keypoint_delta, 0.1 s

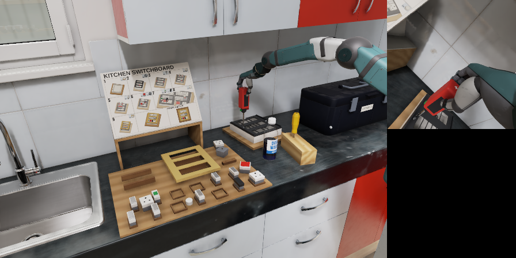R 235 390 1254, -11 98 18, -47 -21 86, 37, tips 15 21 124, 21 73 125, 4 72 125. Base. Camera 652, -2 42 91, 100 6 0

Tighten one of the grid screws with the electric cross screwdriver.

R500503501494497511508503486t503531490i499478494m500490497 B500500500
